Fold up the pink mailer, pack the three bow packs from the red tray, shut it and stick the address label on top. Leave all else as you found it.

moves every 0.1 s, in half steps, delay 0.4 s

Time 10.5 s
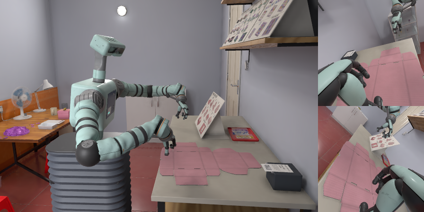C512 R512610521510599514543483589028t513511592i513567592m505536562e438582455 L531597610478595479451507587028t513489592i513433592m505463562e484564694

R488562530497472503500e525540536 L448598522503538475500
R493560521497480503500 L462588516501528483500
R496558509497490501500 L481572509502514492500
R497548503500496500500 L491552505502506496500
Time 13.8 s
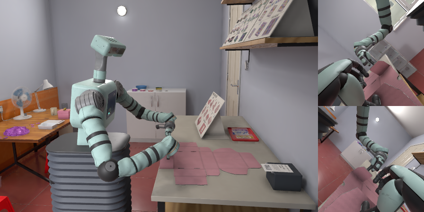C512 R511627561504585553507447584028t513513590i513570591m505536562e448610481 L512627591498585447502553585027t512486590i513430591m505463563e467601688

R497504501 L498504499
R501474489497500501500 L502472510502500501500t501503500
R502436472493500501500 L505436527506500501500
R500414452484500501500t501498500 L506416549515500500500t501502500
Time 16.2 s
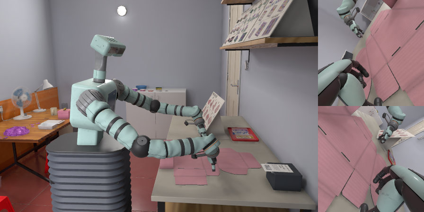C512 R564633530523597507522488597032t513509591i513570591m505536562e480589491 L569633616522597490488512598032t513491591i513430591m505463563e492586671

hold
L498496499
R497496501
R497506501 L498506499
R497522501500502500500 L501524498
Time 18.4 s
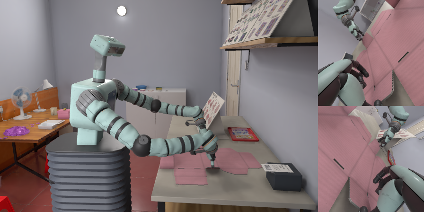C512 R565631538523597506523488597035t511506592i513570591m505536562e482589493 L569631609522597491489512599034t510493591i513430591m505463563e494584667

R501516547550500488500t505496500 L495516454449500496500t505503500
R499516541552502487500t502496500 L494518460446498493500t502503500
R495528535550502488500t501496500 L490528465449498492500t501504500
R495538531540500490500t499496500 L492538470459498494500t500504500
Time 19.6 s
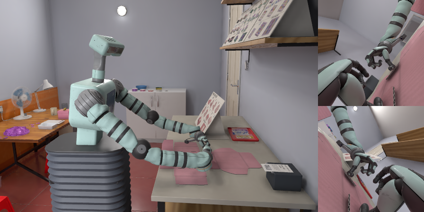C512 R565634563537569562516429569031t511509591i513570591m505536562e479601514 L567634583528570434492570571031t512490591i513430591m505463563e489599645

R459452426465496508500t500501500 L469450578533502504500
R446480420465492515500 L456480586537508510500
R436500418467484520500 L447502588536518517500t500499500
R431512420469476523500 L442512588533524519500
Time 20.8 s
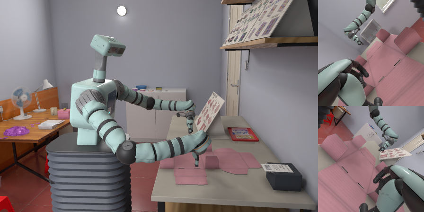C512 R540624522504598521508479597032t513509591i513570591m505536562e468589476 L547624628502598479504521598031t513491591i513430591m505463563e483583687

hold
hold
hold
hold
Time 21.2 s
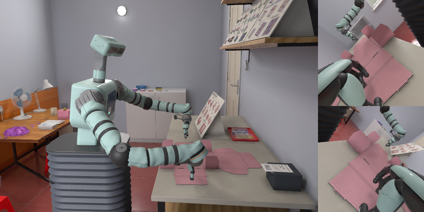C512 R534633511501599513507487599032t513509591i513570591m505536562e463590472 L542633639499599487506513599031t513491591i513430591m505463563e478584691

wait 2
R499516502 L498514499
R501534503 L499530497
R501538503 L499536497
R501534503498498499500 L500534496
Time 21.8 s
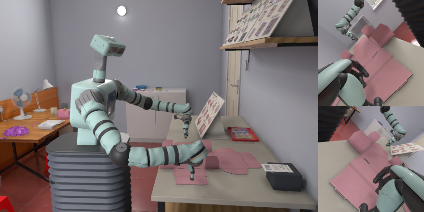C512 R534633511500599513507487599032t513509591i513570591m505536562e463590472 L542633639499599488506512599031t513491591i513430591m505463563e478584691

R500520515 L498520486501500498500
R500504524 L496506476
R499502517 L497500483
R498500508498500499500 L499498493503500499500
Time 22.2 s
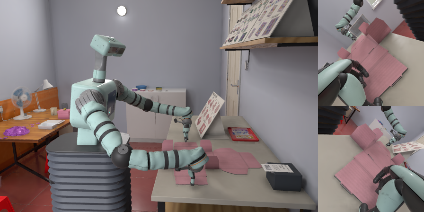C512 R535642511500599512506488599032t513509591i513570591m505536562e464593476 L543641639499599488506512599031t513491591i513430591m505463563e479588687

R498492508482500501500t500501500 L499490493520500500500e514478504
R499482511466502502500e516472490 L497480492534500498500t499499499
R500468515478502501500t499502499 L497468488523500497500t499498499
R497458521498500499500 L496458480503500499500
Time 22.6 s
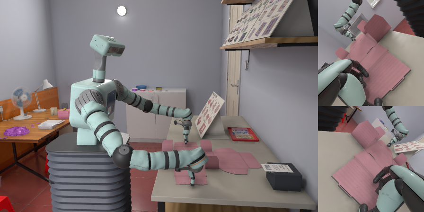C512 R535642514501599511506489599033t513508591i513570591m505536562e465594477 L542642636500599489506511599032t513492591i513430591m505463563e479589686

R498456528514498498500 L495456472486500502500
R500458533527500499500t499505498 L495460467472500503500t499495498
R500466538538500500500 L494468464463500503500t499493497
R500478538545498498500t499509497 L495478463456502504500t499491497
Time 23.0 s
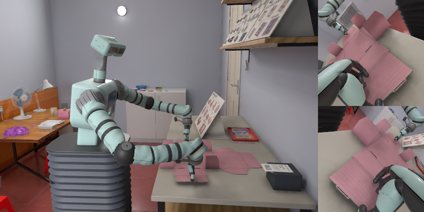C512 R535638515500600495506505600034t513506592i513570591m505536562e466590474 L542638635501600505506495600034t513494592i513430591m505463563e482583688

R500494533549498498500t499511496 L498494466450502503500t500489496
R503510528554500498500t500512497 L499512473446500504500t501490497
R504532524557500500500 L501532478445502505500t501492497
R505548522555498501500 L503546484447502506500t503500499e487570452
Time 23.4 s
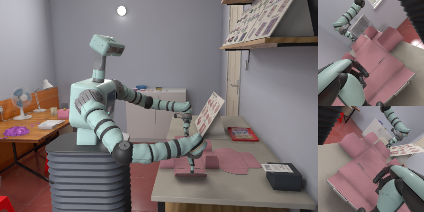C512 R535628520502599515506485599038t513502592i513570591m505536562e466589474 L542628629500599485506515599037t512497592i513430591m505463563e481583689

R505548518534498502500t503496501 L504546486464500506500e491556458
Rt502496501 Lt503507502
Rt501495501 Lt502507501
Rt501494501 Lt501507501
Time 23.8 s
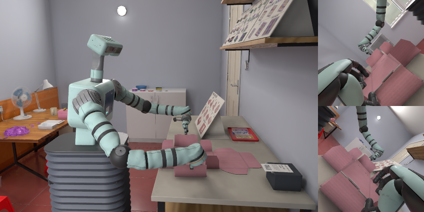C512 R534627525504587549505451587023t511518588i513570591m505536562e464595477 L541625625499587451506549587018t510477586i513430591m505463563e478590686

Rt500495501 Lt500506501
Rt500496500
Lt499503500
L500500500
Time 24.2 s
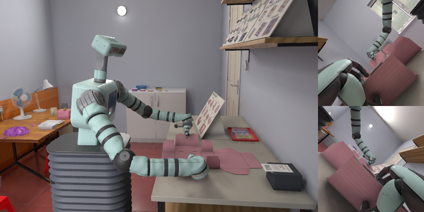C512 R536631527504581558505442581028t513512590i513570591m505537563e464600481 L542630623497581442505558581029t514488590i513430591m505463562e477597681

L498498499500502500500t499500499
R496496500501500498500t499499499
L496496500500500500500
Rt499500499 L497498501t500499499
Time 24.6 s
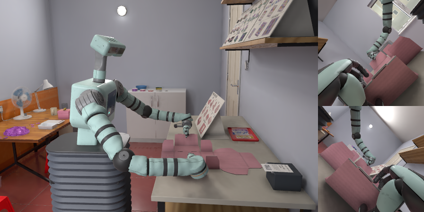C512 R536631527504581558505442581033t513508591i513570591m505537563e464600481 L542630623497581441505559581034t513493591i513430591m505463563e477597681

Lt500499501i500500502
Lt503502506i500495508m500499510
Lt500508511i502488512m499492527
Rt500500499 Lt500515511i503485510m498468539
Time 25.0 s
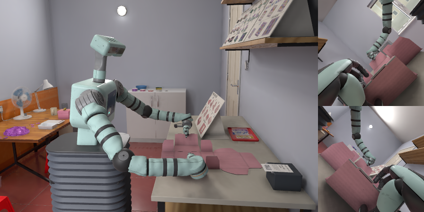C512 R536630527504581559505441581033t513508591i513570591m505537563e464600481 L542630623497581441505559581033t513492591i513430591m505463563e477597681

Lt494514506i504489505m499450531
Lt500510502i503496502m499456515
Rt501501499 Lt502504500i502498500m500478502
Lt503503500m500491500
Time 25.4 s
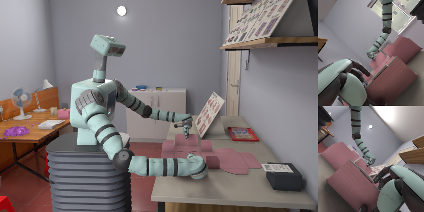C512 R536630527504581559505441581032t512508591i513570591m505537563e464600481 L542630623497581441505559581051t514500602i514417603m504455590e477597681

Lm500496500
Rt500499500
Rt500499502i500501503m500500502
Rt502495508i500507510m499503517
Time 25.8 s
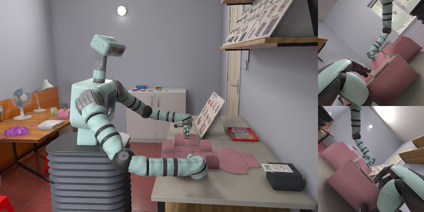C512 R536630527504581559505441581032t513509591i513570591m505537563e464600481 L542630623497581441505559581080t513510603i517412605m503414605e477597681

Rt500488512i502514512m498521535 Lt499500500
Rt499484510i503516509m499542538
Rt496487505i505508504m499548525 Lt499499500
Rt499492501m500531508
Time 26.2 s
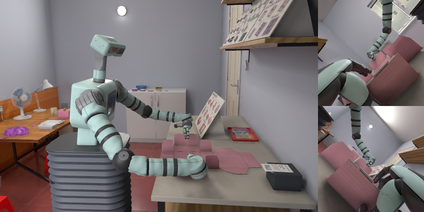C512 R536630527504581559505441581033t513508592i513571593m505536564e464600481 L542630623497581441505559581080t514512603i517414605m503411606e477597681

Rt501497500i502501500m500517500
Rt502498499
hold
R499498502
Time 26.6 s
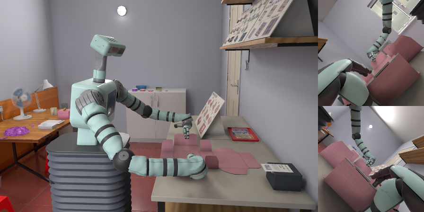C512 R536630527504581559505441581080t511491604i517588604m503579606e464600481 L542630623497581441505559581080t513511603i517414605m503411605e477597681

R500502520 L499500488
R501506540 L503504475t500499500e509514471
R502488538t500501501 L503506470500502500500e508518468
R500462524500502500500 L498502471t501498500e506512478
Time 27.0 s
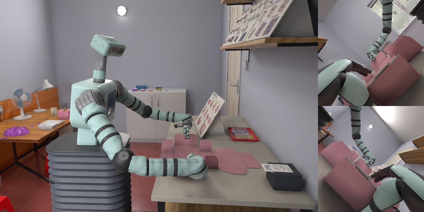C512 R536631527504581559505441581081t513488602i518589604m503589605e464600481 L542630623497581441505559581080t512511603i517414605m503411605e477597681

R499444522 L496482476e503502493
R500434533t500502500 L495458482t501498501
R500438548 L496444476t500496501
R501448560t500507502 L495436467t500494502
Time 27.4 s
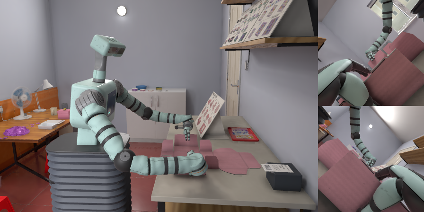C512 R536629533504581558505441581081t513489603i518589604m503589605e464601483 L542632618496581441506559581080t513510603i517414605m503410605e478599677

R501468542t500507502 L495438454t500491502
R499488517t500506502 L495448443t500492502
L496466456t500492502
Lt500495501
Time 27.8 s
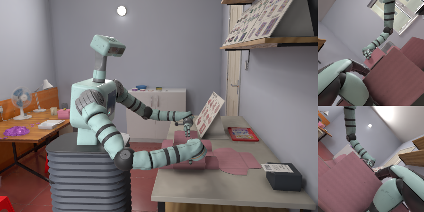C512 R537616541505581558505442581081t513486602i518589604m503589605e465599482 L542623613496581442506558581080t513512602i518413605m503410605e478599678

L497496497t500497500
Lt499500499
hold
R498498499t500506502i500497501m500499500 Lt499498501i500501500m500501499
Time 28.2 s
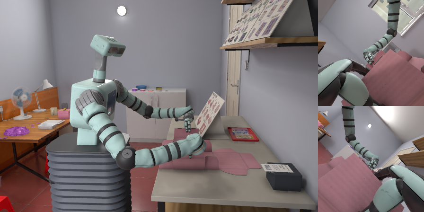C512 R537614545505581558505442581081t513490603i518589604m503589605e467598483 L541614604496581442506558581080t513507604i518413605m503410605e480597676

R497504468t500505501i500490501m500493500 L501504531t500494502i500506500m500507500
R493514424t500504501i500485501m500488500 L503512576t500494502i500511500m500512500
R490508401t500501500i500488500m500488500 L504508601t500497500m500513500
R490496397i500489500m500488500 L504496605i500510499m500512500
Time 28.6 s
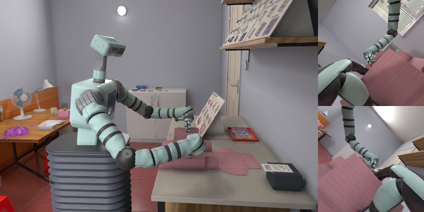C512 R537614545505581558505442581081t513491603i518589604m503589605e467598483 L541614604496581441506559581080t513507603i518413605m503411605e480597676

R492474422488500501500i500489500m500488500 L503476580512500499500t500501500i500512500m500512500
R491450456473500501500i500495500m500488500 L503452546528500497500t500498500i500507500
R472452494466502493500i500495500m500495500 L516450508536500494500t500487501i500504500m500501500
R444466525464508482500t500502500i500499500m500500499 L538464475535498492500t500496500i500502500m500502500
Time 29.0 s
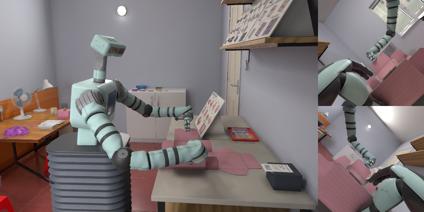C512 R536616528505581559505441581068t513495604i518574605m503577605e464597478 L543616621496581441505559580065t513502604i517425605m503423605e478596681

R421482543464510473500t500511501i500493499m500499499 L554478454534496489500t500494500i500503500m500504500
R410492553466510469500t500503500i500499500m500497500 L560486446532496488500t500492500
R418504564469510466500t500506500 L557498438530496487500t500489500
R435516574469508466500t500509499 L551512431530498487500t500489499i500508499m500504499
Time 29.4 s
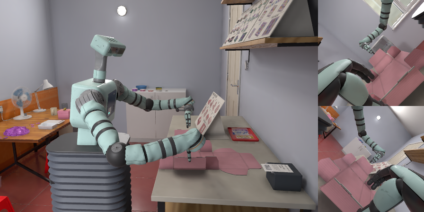C512 R532608521509591541505459591059t513495604i518565606m503566605e460589469 L546608628499591458507542591051t513496605i517434605m503432605e480586687

R458526582468504468500t500511500 L541528420530498492500t500500499i500501500m500501500
R480536587470502469500t500511500e531556552 L530538410531498494500t500499500i500499500
R492528565480502477500t500508500i500494499m500497500e526550549 L518528436521498497500
R496508527t499500500i500499500m500501500e512520523 L505510474510500498500m500499500
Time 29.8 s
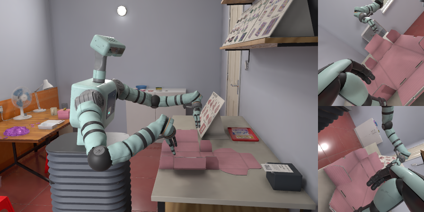C512 R515609533534593514506483598049t513502605i518563605m504564605e446589462 L559607616507598481507519598039t513488605i517436605m503436605e492579676

Rt500502500i500501500m500501500
R497496503
L496498500
hold
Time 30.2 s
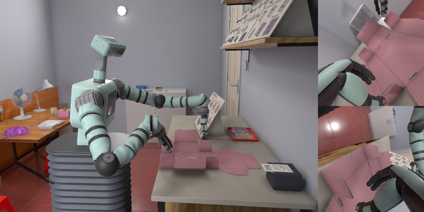C512 R512615547551586496507500600035t513514605i518561605m504562605e450598469 L566614602510600499507500600036t513486605i517437605m503437605e501575659

hold
R500498500
R498498499
hold
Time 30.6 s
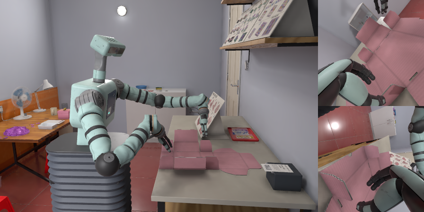C512 R512615548551586496507500600036t513515605i518563605m503564605e450598470 L565614602510599500507500600036t513485605i517437605m503436605e501575658

L497496501
hold
R496502498t500504500i500496500m500496500 L497504501498500499500t500496500i500503500m500504500
R491522491504500500500t500505500i500495500m500495500 L492522503494498499500t500495500i500505500m500505500
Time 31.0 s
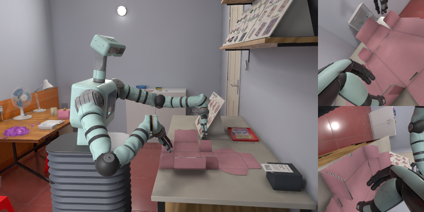C512 R512615547551586496507500600036t513515605i518563605m503564605e450598470 L565614602510599500507500600036t513485605i517437605m503436605e501575658

R489538486507498499500t500505500i500495500 L488540503493498501500t500495500m500505500
R493546492t500505500i500495500m500495500 L492546503496500500500t500495500i500504500m500505500
R497542497503500499500t500505500i500495500m500495500 L497540503t500495500i500504500m500505500
R497524492507500499500t500505500i500495500m500495500 L498524510494500499500t500495500i500504500m500505500
R496508485512500499500t500505500i500495500m500495500 L499508517487500500500t499495500i500504500m500505500
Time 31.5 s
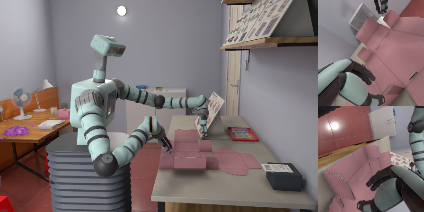C512 R511617547551586498507499600031t513518605i518561605m504561605e447599469 L565617602510599498506502600031t513483605i517439605m503439605e500577659

R497502483513500500500t500505500i500495500m500495500 L499502522484500501500t499495500i500504500m500505500
R497502483516500499500t500505500i500495500m500495500 L498500519485500500500t500495500i500504500m500505500
R497502483516500499500t499505500i500494500m500495500e469502495 L498502519485500500500t500495500i500505500m500505500
R499502484512502499500t499506500i500494500m500495500 L499502517487500500500t500495500i500505500m500505500
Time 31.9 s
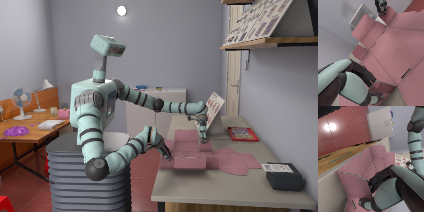C512 R511626545552585502506494600019t513523605i518555605m504555605e439603469 L564626603510599494506506600020t513477605i517444605m503445605e498582658

R500500491507502499500t500506500i500494500m500495500 Lt500495500i500505500m500505500
Rt500506500i500495500m500495500 L498498504t500495500i500505500m500506500
R497498501t500504498i500496498m500499499 Lt500494500i500505500m500503500
Rt502515494i499489495m500497498 Lt500496499i500503500m500502499
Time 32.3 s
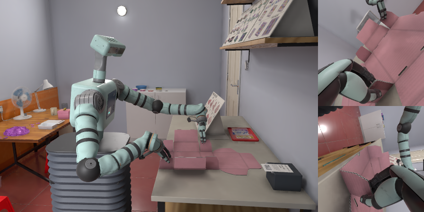C512 R510627541552584512506483598008t513529605i518549606m504549605e432602467 L565627606510598482506518598008t513471605i517449605m503451605e496585661

Rt503526487i498483491m500494496 Lt502484493i500508496m501505496
Rt504532482i498481489m500492495 Lt503474486i499515492m501509494
Rt504531483m501494496 Lt504469483i499518490m501511494
Rt504531484i498478489m501492497 Lt503471484
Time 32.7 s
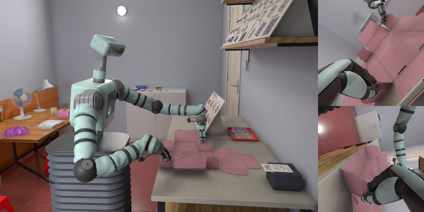C512 R510627540553584514507479598000t512532606i518545606m504544605e430602467 L565627608509597479506521598001t513468606i517454606m503455606e496585661

R496496500t504530484m501492496 L495494502
Lm499511494
hold
R497496501
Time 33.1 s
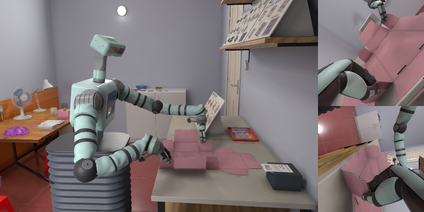C512 R510627540553584514507479598000t513534604i517544606m503543604e430602467 L565627607509597479506521598000t513466604i517456605m505455605e496585661

hold
Lt504470484m497512494
R499498502 L496498500
R499502502498498499500 L493500501
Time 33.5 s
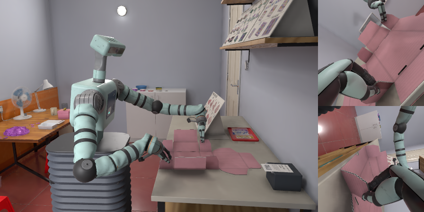C512 R510627540553584514507479598000t512534605i517544606m502543604e430602467 L564627607509597479506521598000t513466604i517456605m508455605e495585661

R501504503 L493504501500498500500i500517491m503510495
R503506503 L493506501
R510504502501500516500 L485506500500500487500e483516527
R522500501501500536500 L476504500500500467500
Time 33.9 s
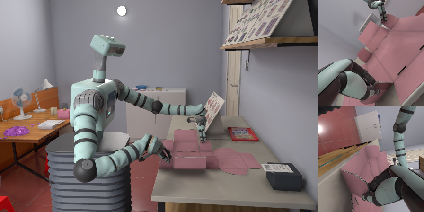C512 R510627540553584514506479598000t512534605i517544606m502543604e430602467 L564627607509597479506521598000t512466604i516456605m501456605e495585661

R531498503499498546500 L470504499500500456500
R534498507497498549500 L469506497502500453500
R536502508495498550500 L468508492504498453500
R537504510493496549500 L467510489505496456500
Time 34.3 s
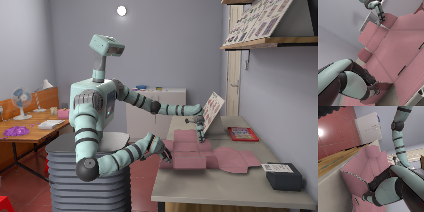C512 R511627540546588515507479598000t512533605i517543606m502542603e433601467 L562627607518596479507520598000t512466604i517456605m502456605e493587665

R537508515491494544500 L465510486510496465500
R538510518488494541500 L464512483513496475500
R538516518486492531500 L463516481513494486500
R538522518486490516500 L463520481513490495500
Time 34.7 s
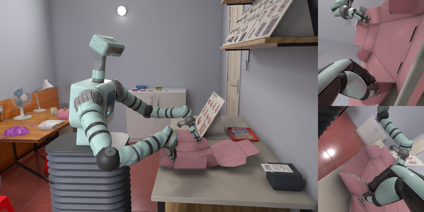C512 R517626541511598514512485598000t512533605i517543606m502542603e453592467 L557626607551584481512515598000t511466604i517456605m502456605e481596676

R534528513490492507500 L465526486509492500500
R530532507495494502500 L467532491504496500500
R523538502m503491495 L469538497504498502500
R519540498499500497500 L475540502501500503500
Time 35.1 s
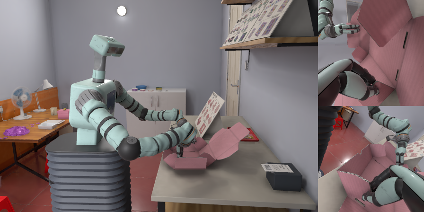C512 R524627545484599505508496600000t512533605i517542606m502543604e471586476 L550627604565575491509504600000t511466604i517456605m502456605e473602679

R512532497499502497500 L484532501500502500500t508471484
R503516497i498480489m499490494 L490522502501502494500
L493512501501500494500
Lt506471484
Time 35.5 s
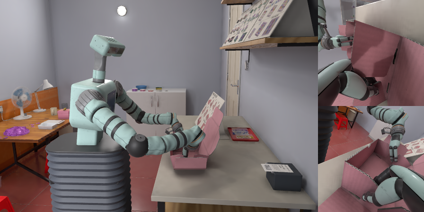C512 R531633546482598501505500600000t512533605i517543606m504544605e478586484 L543633602566575496505500600000t510466604i517456605m502456605e468606679

R500504500 L497510501
hold
hold
Rt504528486i498482491
